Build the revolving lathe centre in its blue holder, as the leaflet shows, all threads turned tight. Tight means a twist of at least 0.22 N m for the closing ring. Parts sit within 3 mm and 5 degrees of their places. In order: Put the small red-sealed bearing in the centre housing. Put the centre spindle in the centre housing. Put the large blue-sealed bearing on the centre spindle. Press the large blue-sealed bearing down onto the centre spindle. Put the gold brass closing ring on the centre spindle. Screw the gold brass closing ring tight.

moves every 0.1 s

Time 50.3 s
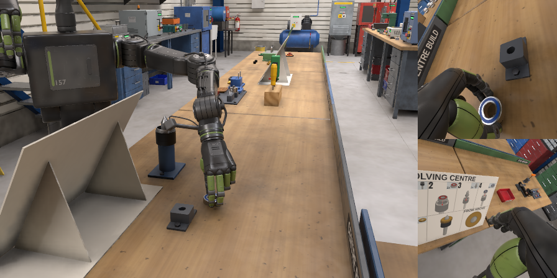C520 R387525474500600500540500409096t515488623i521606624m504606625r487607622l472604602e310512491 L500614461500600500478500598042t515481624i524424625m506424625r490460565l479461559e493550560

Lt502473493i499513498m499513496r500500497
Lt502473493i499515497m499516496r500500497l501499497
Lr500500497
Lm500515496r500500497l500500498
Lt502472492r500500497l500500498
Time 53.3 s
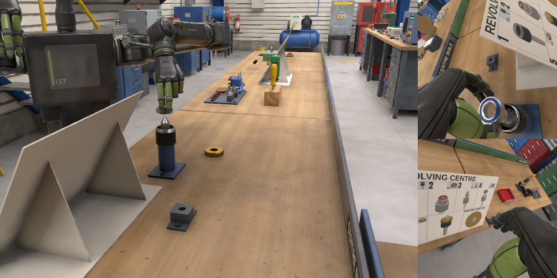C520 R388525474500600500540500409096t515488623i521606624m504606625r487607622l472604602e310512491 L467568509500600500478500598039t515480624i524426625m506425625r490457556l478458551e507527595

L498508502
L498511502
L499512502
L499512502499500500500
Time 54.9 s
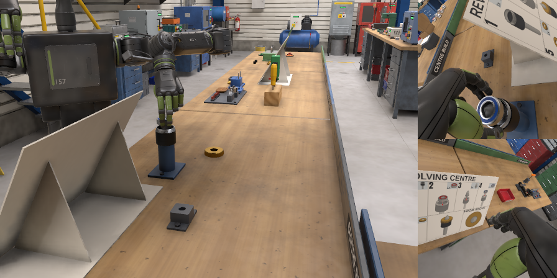C520 R387525474500600500540500409096t515488623i521606624m504606625r487607622l472604602e310512491 L466578509500600500478500598051t515486624i524420625m506420625r490459561l478460556e507532596

Lr500500502
hold
Lr500500502l500500502
L499498501r500500502
L499493501r500500502
L499488501t500499500r500501502l501501501
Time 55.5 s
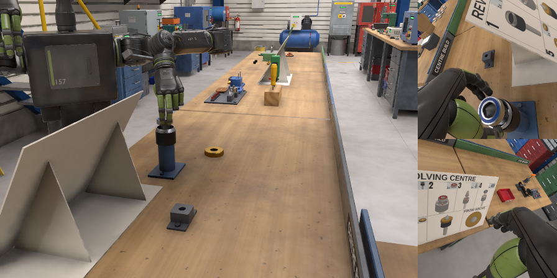C520 R387525474500600500540500409096t515488623i521606624m504606625r487607622l472604602e310512491 L466577509500600500478500598051t515486624i524420625m506420625r490459564l478460559e507531596

L499486501t501493500i500503500m500503500
L499488501t500499500i500501500m501500500
L499493501t500491499i500505499m500504499r500500499l500500499
Lt500502500i500499500m500501500r500500501l500500501
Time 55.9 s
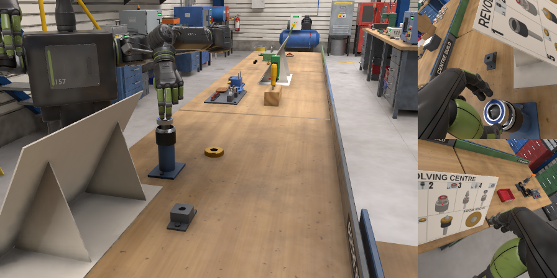C520 R387525474500600500540500409096t515488623i521606624m504606625r487607622l472604602e310512491 L466572510500600500478500598043t515481624i524424625m506422625r490460565l479461559e507530596

Li500499500r500500501l500500501
Lt500497501i500505501m500505501
Lt500489500i500512500m500511500
Li500512500m500511500
Lt500493498i500503499m500504499r500500499l500500499
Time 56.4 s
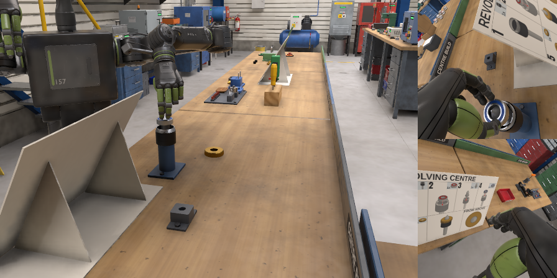C520 R387525474500600500540500409096t515488623i521606624m504606625r487607622l472604602e310512491 L466572509500600500478500598027t515474624i524432625m506432625r490460566l479461560e507530596

Lt500498500i500502500m500503500r499500500
Lt500493498i500504499m500504499r500500499
Lt501483495i499510498m500509497r500500497l501500498
Lt500497500i500502500m500502500r500499500l501500500
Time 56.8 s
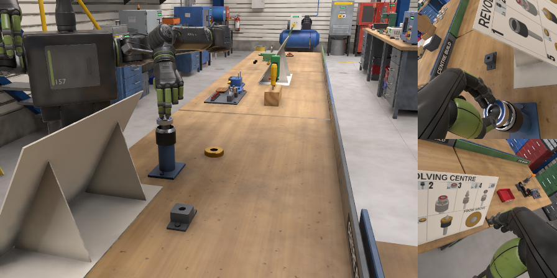C520 R387525474500600500540500409096t515488623i521606624m504606625r487607622l472604602e310512491 L466572509500600500478500598008t516462621i523439624m506439623r490460564l479461558e507530596

Lt501492498i499504499m500504499r500499499l501499499
L499502501t499511503i501495501m500496502r500500502l500500501
L499506501500500499500l500500501
L499506501500500496500i501496501
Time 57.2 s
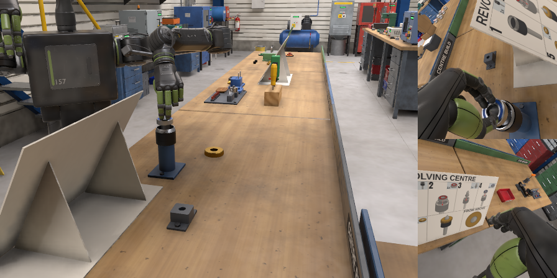C520 R387525474500600500540500409096t515488623i521606624m504606625r487607622l472604602e310512491 L466574509501600499478501598017t515468623i524436624m506436625r490460566l479461559e507530596

L498504500500500494500t500504501i500498501m500498501e497495491
L499505501499500498500t500504501
L501506502497500505500m500497501
L502507502498500509500t500504501i500498500
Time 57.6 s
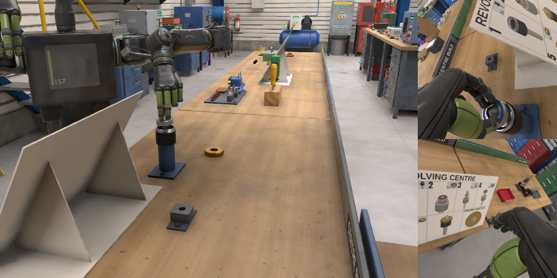C520 R387525474500600500540500409096t515488623i521606624m504606625r487607622l472604602e310512491 L466574509500600496478504597019t515470624i524435625m506437624r490460566l479461559e507530596

L501508502501500509500i500498501m501496502
L500509501503500503500m501496502
L498510501505500495500t500505502m501495503
L497511501504500491500
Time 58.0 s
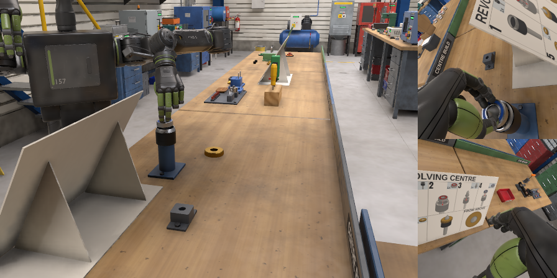C520 R387525474500600500540500408096t515488623i521606624m504606625r487607622l472604602e310512491 L466575509501600499478501598019t515470624i523435626m506437624r490460566l479461560e507531596

L498511502502500491500
L499511503499500498500t500506501m500494502
L501513504498500505500i501497500m500494502
L502513503498500505500t501506501
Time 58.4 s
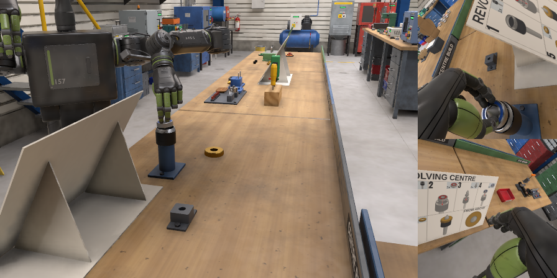C520 R387525474500600500540500409096t515488623i521606624m504606625r487607622l472604602e310512491 L466576509502600496478505597020t514470624i523435625m506435625r490460566l479461560e507531596

Lt502506501i501497500
Lm500494502
L500511502t502507501
Li500499500
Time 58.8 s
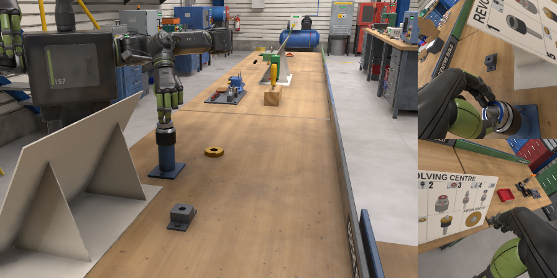C520 R387525474500600500540500409096t515488623i521606624m504606625r487607622l472604602e310512491 L466576509502600495478505597022t514471624i524433625m506435625r490460566l479461560e507532597

L500511502502500502500i500501500m501494503
L501512502502500505500t503507502i500502500
L501513502502500507500t502499500i499502499m500499501
L499513503504500503500t502492498i499505499m500502500r500500498l500500498
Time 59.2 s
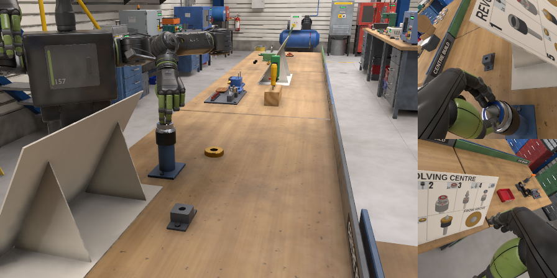C520 R387525474500600500540500409096t515488623i521606624m504606625r487607622l472604602e310512491 L467577509496600496478503597021t514471624i524434625m506436624r490460566l479461560e508532598

L498513502505500496500t501493498i499503499r500500497
L497513502504500491500t501494499l501500497
L497513503502499491500t501495499i499504499r500500497
L499514503499500498500t501494499i499505499r500500497l501499498
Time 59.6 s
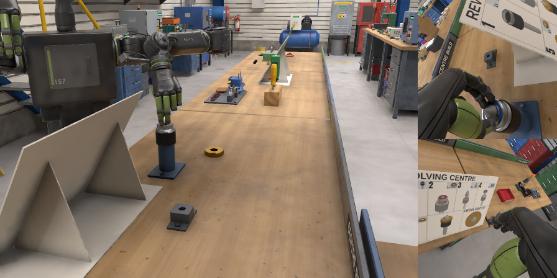C520 R387524474500600500540500409096t515488623i521606624m504606625r487607622l472604602e310512491 L466577509506600499478503597019t514469623i524433625m506438624r490460563l479461557e507531593

L501515503498500505500t502493499m500501500l500500498
L502515503499500505500i500506499r500499497l500500498
hold
Ll500499498
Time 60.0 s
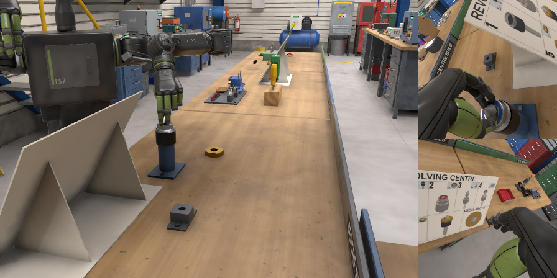C520 R387524474500600500540500409096t515488623i521606624m504606625r487607622l472604602e310512491 L466577509501600495478505597018t514468623i524433626m506437624r490459559l479461554e507532596

Lt502493499r500499498
L501515501501500501500l500499498
L502516501502500505500t502494499r500499498
L502517501502500507500t502495499i499505499l500499499
